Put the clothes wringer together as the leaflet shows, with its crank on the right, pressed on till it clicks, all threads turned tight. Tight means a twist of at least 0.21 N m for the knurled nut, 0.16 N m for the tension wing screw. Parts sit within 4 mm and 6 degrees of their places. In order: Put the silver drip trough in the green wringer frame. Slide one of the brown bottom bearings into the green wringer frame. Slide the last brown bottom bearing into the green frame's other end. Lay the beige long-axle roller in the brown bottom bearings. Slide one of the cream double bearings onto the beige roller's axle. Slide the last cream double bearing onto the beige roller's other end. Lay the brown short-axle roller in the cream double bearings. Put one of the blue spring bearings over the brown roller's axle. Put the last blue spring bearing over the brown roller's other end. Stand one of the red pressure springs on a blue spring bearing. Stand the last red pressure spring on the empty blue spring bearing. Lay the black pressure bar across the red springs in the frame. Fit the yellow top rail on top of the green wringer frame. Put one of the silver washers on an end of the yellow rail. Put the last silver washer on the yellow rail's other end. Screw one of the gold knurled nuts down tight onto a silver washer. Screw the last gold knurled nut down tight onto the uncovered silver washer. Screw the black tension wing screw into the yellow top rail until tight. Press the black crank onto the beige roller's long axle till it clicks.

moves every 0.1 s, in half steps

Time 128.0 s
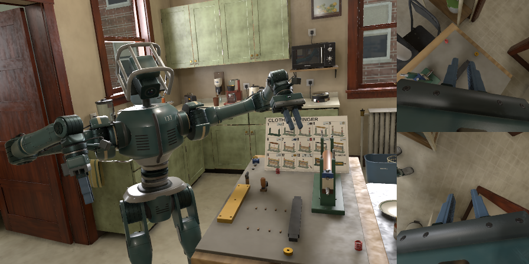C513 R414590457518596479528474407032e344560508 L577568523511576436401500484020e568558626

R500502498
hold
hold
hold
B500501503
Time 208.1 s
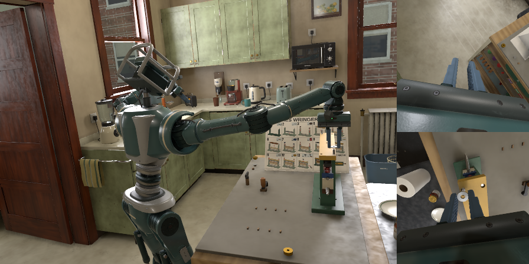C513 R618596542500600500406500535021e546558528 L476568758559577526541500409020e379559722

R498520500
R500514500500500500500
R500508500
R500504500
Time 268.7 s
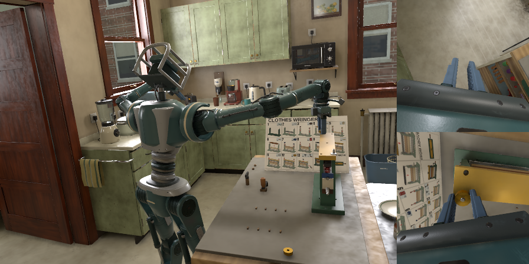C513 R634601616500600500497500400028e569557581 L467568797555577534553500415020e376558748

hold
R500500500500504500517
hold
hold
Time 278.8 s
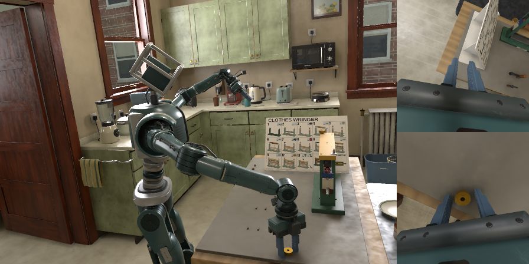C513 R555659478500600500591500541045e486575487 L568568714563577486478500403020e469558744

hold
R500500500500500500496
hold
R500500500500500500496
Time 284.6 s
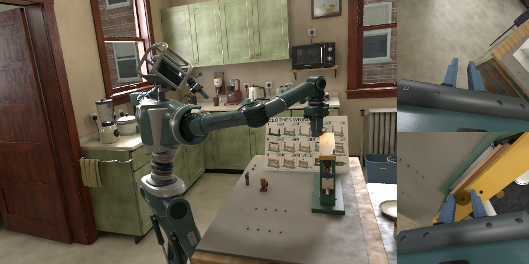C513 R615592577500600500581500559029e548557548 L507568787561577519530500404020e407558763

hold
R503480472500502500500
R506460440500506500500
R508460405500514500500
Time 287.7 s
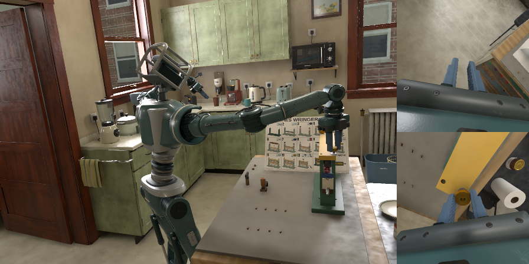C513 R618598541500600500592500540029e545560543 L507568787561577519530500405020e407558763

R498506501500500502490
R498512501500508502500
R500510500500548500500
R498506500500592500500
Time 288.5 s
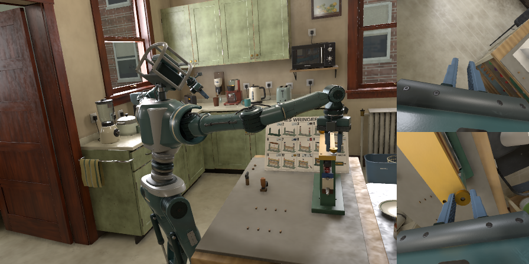C513 R618599542500600500576500434028e544560542 L507568787561577519530500405020e406558763

R498506501500620500500
R498506501500620500500
R498506501500618502500
R498506501500618502500
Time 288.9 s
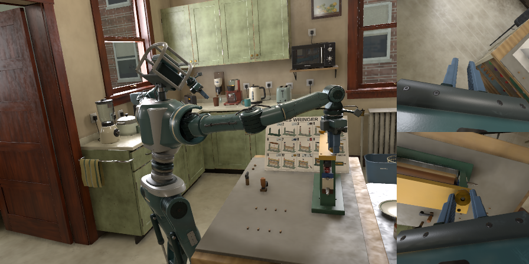C513 R618599542500600500497500400028e544561542 L507568787561577519530500405020e406558763

R498506501500620500500
R498506501500620500500e497496497
R498506501501618502500
R498506501502618500500
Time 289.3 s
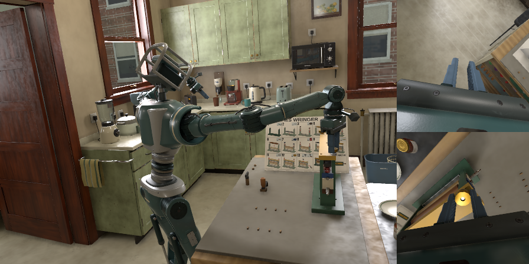C513 R618599541500600500420500440028e544560542 L507568787561577519530500405020e407559763

R498506501500620500500
R500506502500620500500
R500504502502618500500
R500504502502618500500
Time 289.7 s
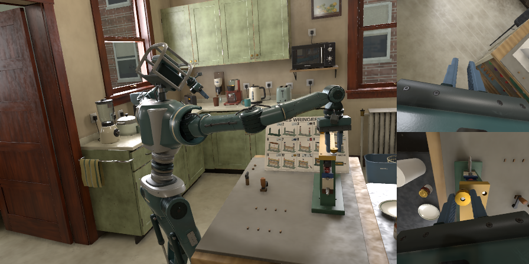C513 R618599542500600500403500524028e544561542 L507568787561577519530500404020e407558763

R500506502500620500500
R500506502500616500500
R500504502500602500500
R500504502500582500500e499496498
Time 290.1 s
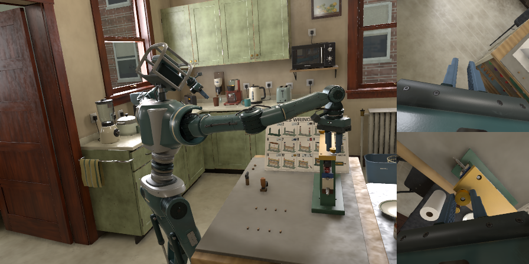C513 R618599542500600499450500586028e545561543 L507568787561577519530500404020e407558763

R500504502500548500500
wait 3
R500500500
hold
hold
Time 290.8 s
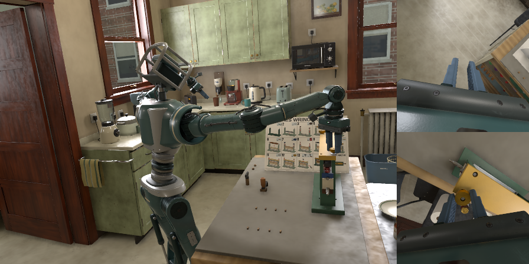C513 R618599541500600499462500592028e544561542 L507568787561577519530500405020e406558763

hold
R500502500500450500510
R500504502500402500500
R500504500500384500500
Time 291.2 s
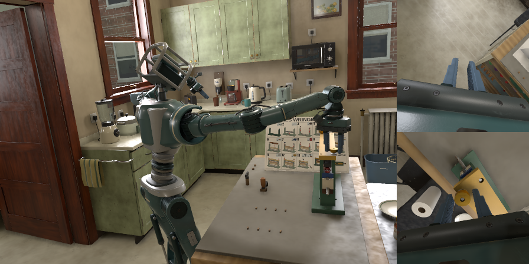C513 R618600542500600500424500565038e544561542 L507568787561577519530500405020e406558763

R498502500500382500500
R498500500500382502500
R500500500500382502500
R500500500500382500500
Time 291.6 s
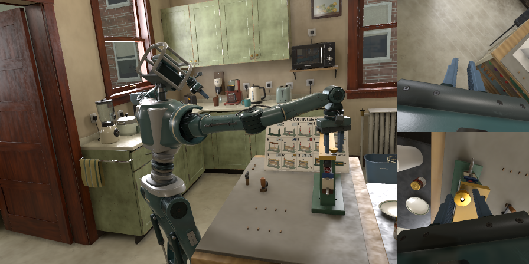C513 R617600542499600500402499482038e544561542 L507568787561577519530500405020e406558763

R500500500500382500500
R500500498500382500500e498494500
R500500500500382500500
R500500500500382500500
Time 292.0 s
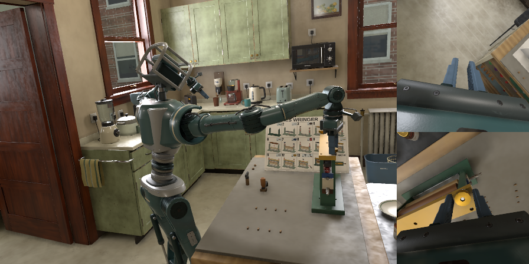C513 R617600542500600500453499412038e544561542 L507568787561577519530500405020e406558763

R500502500500382500500
R500500500500384500500
R500500500500382500500
R500500500500382500500
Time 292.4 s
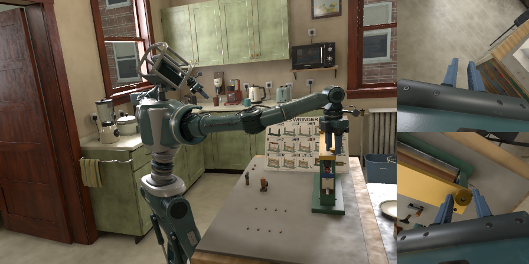C513 R617600542500600500538500408038e544561542 L507568787561577519530500405020e406558763

R500500500500382502500
R500500500500382502500
R500500500500382500500e499494498
R500500500500382500500
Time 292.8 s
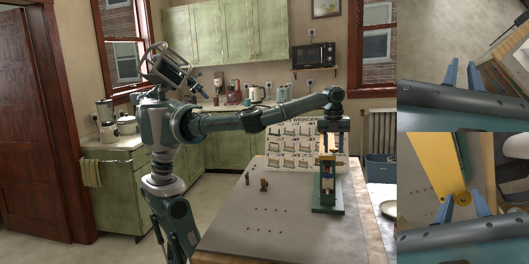C513 R617600542499600499592500462038e544561542 L507568787561577519530500404020e406558763

R500500500500384500500
R500502500500384500500
R500500500500382502500
R500500500500382502500
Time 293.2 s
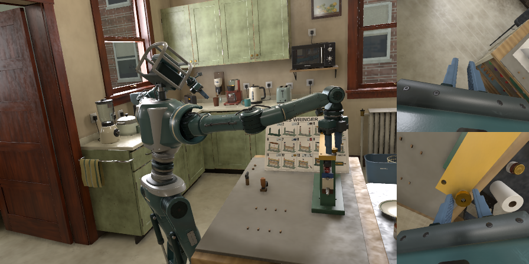C513 R617600542499600499582501557038e544561542 L507568787561577519530500405020e406558763

R500500500502388500500
R500500498502414500500
R500500498500444500500
R500500500498472500500
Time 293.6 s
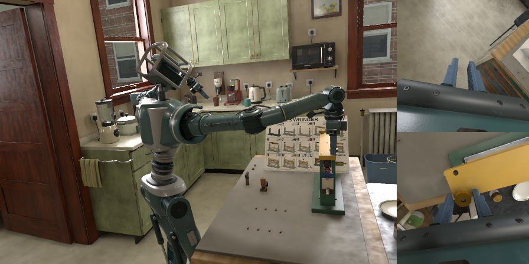C513 R617600541499600500541500591038e544561542 L507568787561577519530500405020e406558763

hold
hold
R500500500502552500483
R502500500502600500500e499494504
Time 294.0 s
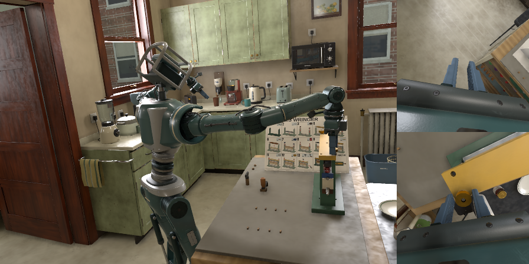C513 R617600541499600500561500580031e544562542 L507568787561577519530500405020e406558763

R501500502500616500500
R500500500498618500500
R500500500500618500500
R500500500500618500500
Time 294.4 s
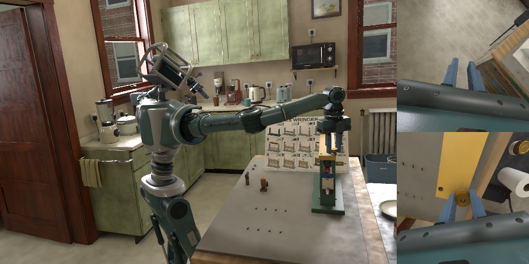C513 R618600542499600500600501504027e544561542 L507568787561577519530500404020e407558763

R498500500500618500493
R498500500500618500504
R498500500500618500500
R498500500500618500500e499494498
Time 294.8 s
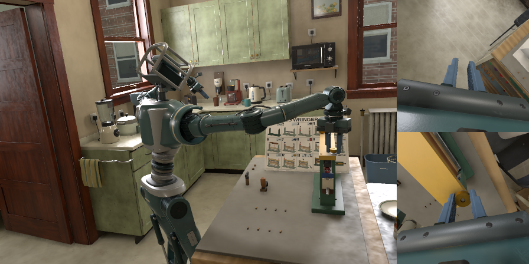C513 R618600542500600500566500425027e544562542 L507568787561577519530500405020e407558763

R498500500500618500500
R498500500500618500500
R498500500500618500500
R498500501500618500500
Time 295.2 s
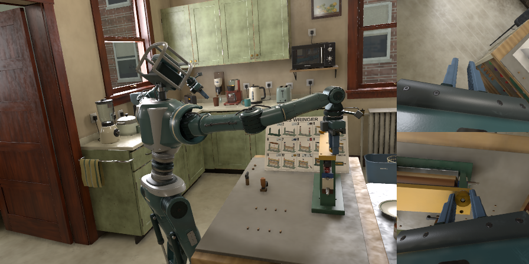C513 R618600541500600500483500401027e544561542 L507568787561577519530500405020e406558763

R498500501500618500500
R498500501500618500500
R498500501500618500500
R498500501500618500500
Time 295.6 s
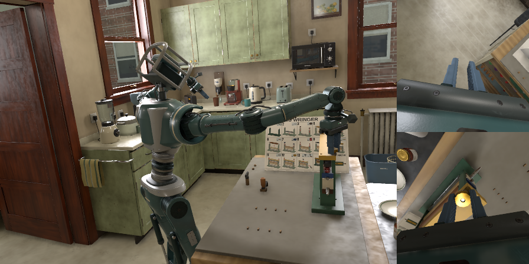C513 R618600541500600500413500451027e544562542 L507568787561577519530500405020e406558763

R498500501500618500500e500494500
R498500501500618500500
R500500502500618500500
R500500502500618500500
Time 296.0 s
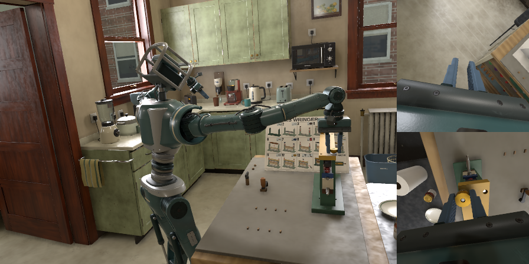C513 R618600541499600500407500537027e544561542 L507568787561577519530500404020e407558763

R500500502500618500500
R500500502500614500500
R500500502500586500500
R500500502500552500500
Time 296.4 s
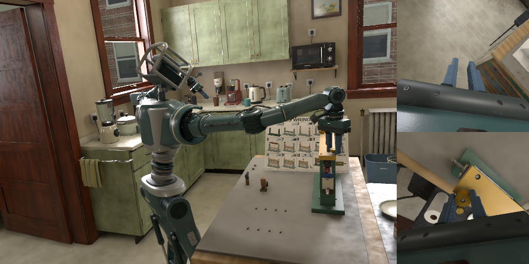C513 R618600541499600500451500587027e544562542 L507568787561577519530500404020e406558763

R500500502500526500500
hold
hold
R500500502500450500511
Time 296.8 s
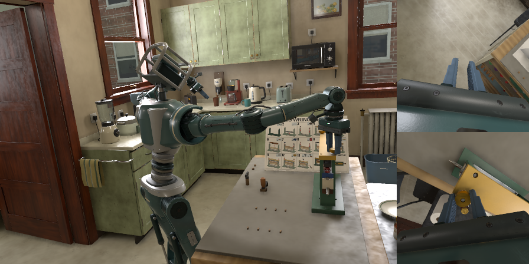C513 R618600541499600500458500591027e544562542 L507568787561577519530500404020e406558763

R500498502500400500500
R500498502500380500500e498494500
R500500500500380500500
R500500500500382500500
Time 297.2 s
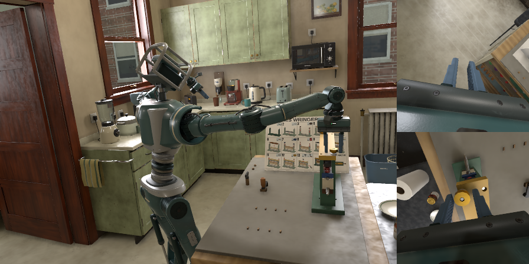C513 R617600542499600500403500525038e544561542 L507568787561577519530500405020e407558763

R500502498500382500500
R500500498500382500500
R500500500500382500500
R500500500500382500500
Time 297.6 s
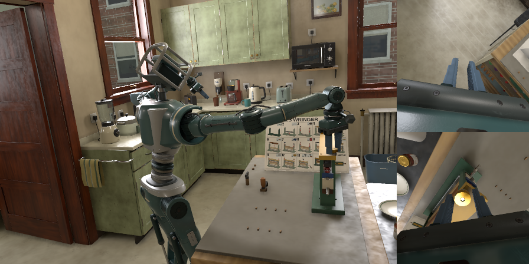C513 R617600542500600500413499450038e544561542 L507568787561577519530500405020e407558763

R500500500500382500500
R500500500500382500500e499494498
R500500500500382500500
R500500500500382500500
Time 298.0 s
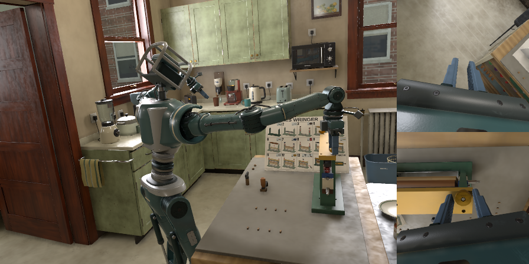C513 R618600542500600500496500400038e544561542 L507568787561577519530500405020e406558763

R500502500500382500500
R500500500500382500500
R500500500500382500500
R500500500500382500500
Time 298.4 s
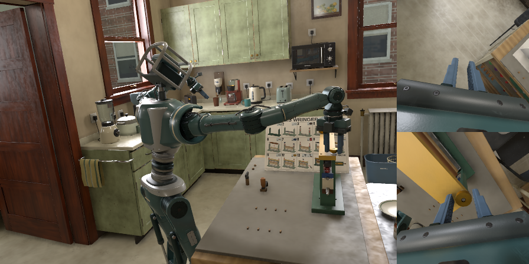C513 R617600542500600500567500426038e544561542 L507568787561577519530500405020e406558763

R500500500500384500500
R500500500500382500500
R500500500500382500500
R500500498500382500500e500494502
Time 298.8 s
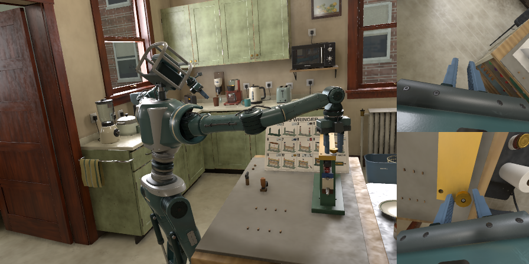C513 R617600542500600500600500506038e544562542 L507568787561577519530500405020e406558763

R500500498500382500500
R500498500500382500500
R500500502498388500500
R500500500498414500500
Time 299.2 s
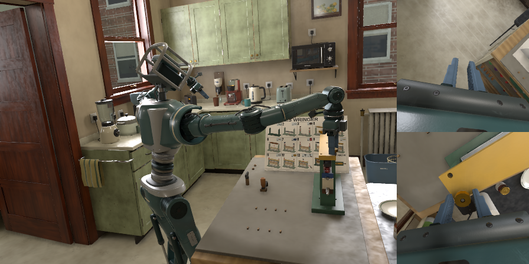C513 R618600542500600500553500585038e544561542 L507568787561577519530500404020e407558763

R500500500500446502500
R500500500500474502500
R500500500500492500500
hold
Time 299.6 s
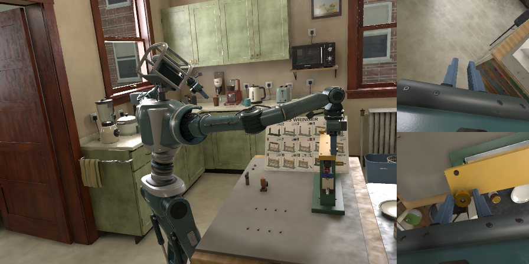C513 R617600542500600499538501593038e544561542 L507568787561577519530500404020e407558763

hold
R500500502500550500483
R500500502500600500500
R500500500500616500500
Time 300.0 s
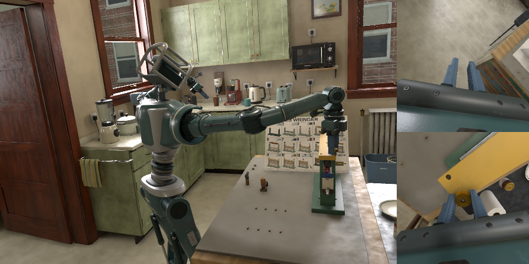C513 R617600542500600499568501573029e544562542 L507568787561577519530500404020e407558763

R500500500500618500500e498494500
R500500500500618498500
R500500500500618498500
R500500500500618500490
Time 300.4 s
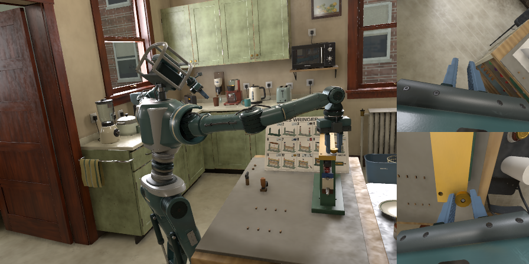C513 R618600542500600500598500482029e544561542 L507568787561577519530500405020e406558763

R498500500500618500500
R498500500500618500500
R498500500500618500500
R498500500500618500500
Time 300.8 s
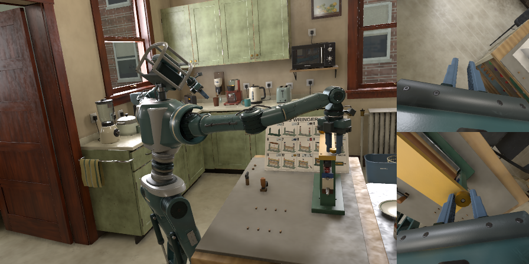C513 R618600542500600500548500412029e544561542 L507568787561577519530500405020e406558763

R496500499500618500500e497496497
R496500501500618500500
R496500501500618500500
R496500501500618500500
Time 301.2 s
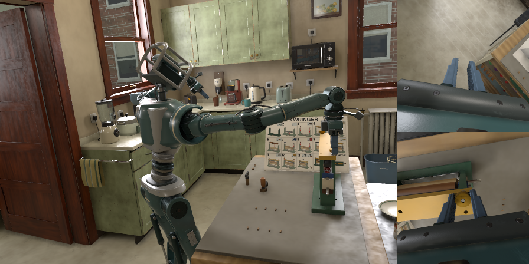C513 R618600541500600500462500407029e544561542 L508568787561577519530500405020e406558763

R495500503500618500500
R495500503500618500500
R497500503502618500500
R497500503502618500500
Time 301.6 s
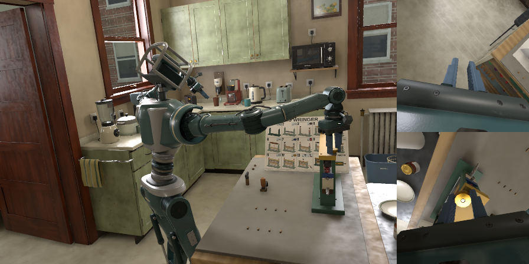C513 R618600541500600499408500461029e544562542 L508568787561577519530500404020e406558763

R497500503502618500500e498496500
R499500504502618500500
R499500504500616500500
R499500504500616500500
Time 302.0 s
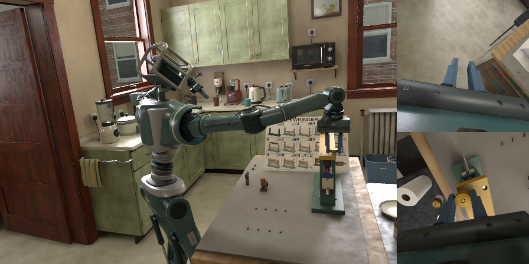C513 R617600541499600500417500556029e544561542 L507568787561577519530500404020e407558763

R499500504500612498500
R501500504500586498500
R501500502500554500500
R501500502500526500500
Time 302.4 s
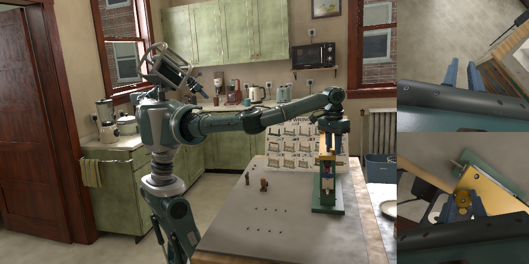C513 R617600541500600500460500592029e544562542 L507568787561577519530500404020e407558763

hold
hold
R501500502500450500510
R501500502500400500509
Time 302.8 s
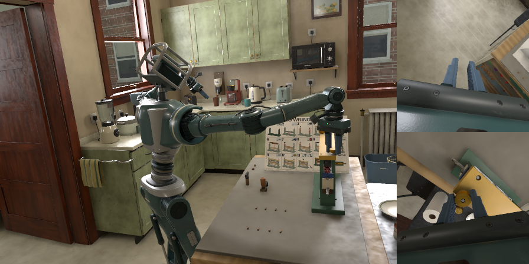C513 R617600541500600500449500586029e544562542 L507568787561577519530500404020e407558763

R501500502500382500500e498494500
R500500500500382500500
R500500500500382500500
R500500500500382500500
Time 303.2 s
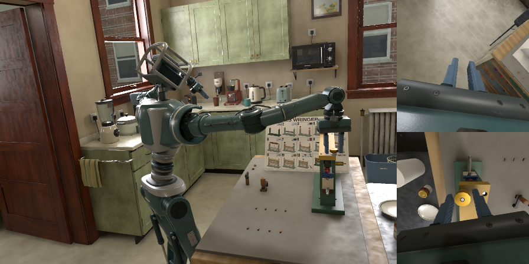C513 R618600542500600500401500514038e544561542 L507568787561577519530500405020e406558763

R500500500500382500500
R500500500500382500500
R500500500500382500500
R500500500500384500500
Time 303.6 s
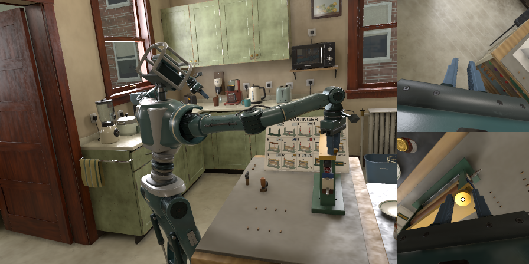C513 R618600542499600500435500424038e544562542 L507568787561577519530500405020e406558763

R500500500500382500500
R500500500500382500500e496494499
R500500500500382500500
R500500500500382500500
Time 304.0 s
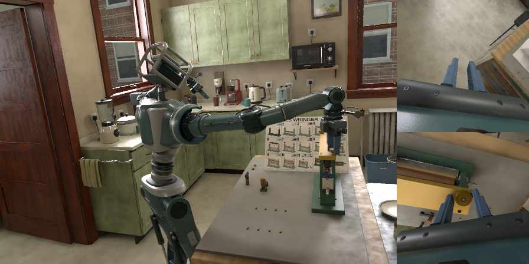C513 R618600542499600500518500402038e544561542 L507568787561577519530500405020e406558763

R500500500500382500500
R500500500500382500500
R500500500500382500500
R500500500500382500500
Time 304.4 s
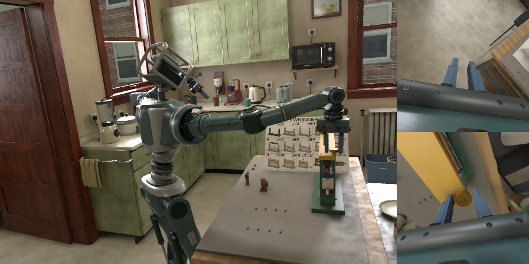C513 R618600542500600500588500452038e544561542 L507568787561577519530500405020e406558763

R500500500500382500500
R500500500500384500500
R500500498500382500500e498494500
R500500498500382500500
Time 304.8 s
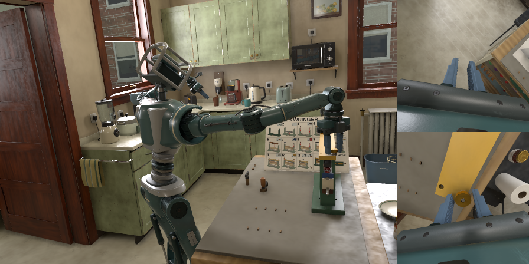C513 R618600542500600500592500538038e544561542 L507568787561577519530500405020e406558763

R500500500500382500500
R500502500500388500500
R500500500500414500500
R498500500500446500500
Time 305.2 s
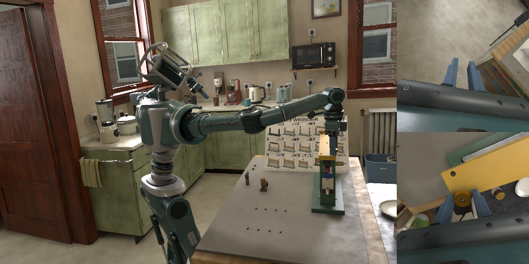C513 R618600542500600500548500588038e544561542 L507568787561577519530500405020e406558763

R498500500500474500500
R500500500500492500500
hold
hold
R500500500500550502483
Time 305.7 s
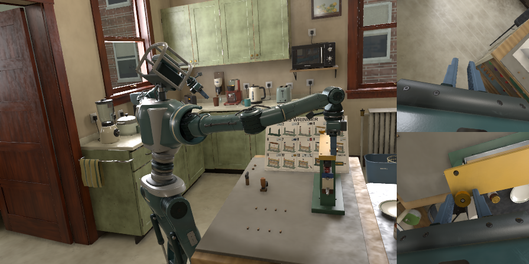C513 R617600542500600500537500593038e544561542 L507568787561577519530500405020e406558763

R500500500500600502500
R500500500500616500500
R500500500500616500500
R500500500500618500500e498494500
